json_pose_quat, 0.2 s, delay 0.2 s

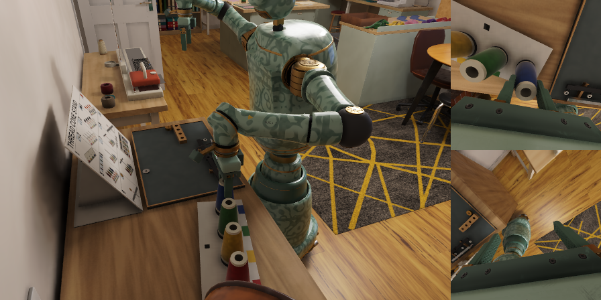R 360 -384 295, 0 0 -100, -34 -94 0, 110. L 398 435 107, 0 0 -100, 2 -100 0, 40. Base. Camera 581 1083 666, -23 -81 -54, -96 26 1
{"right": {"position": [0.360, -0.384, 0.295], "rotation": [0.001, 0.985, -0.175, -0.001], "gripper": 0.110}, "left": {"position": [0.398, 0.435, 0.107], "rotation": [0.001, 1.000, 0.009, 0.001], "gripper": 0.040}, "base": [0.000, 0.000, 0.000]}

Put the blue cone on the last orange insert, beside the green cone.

{"right": {"position": [0.360, -0.385, 0.295]}, "left": {"position": [0.399, 0.435, 0.104], "rotation": [0.001, 1.000, 0.010, 0.002], "gripper": 0.001}}
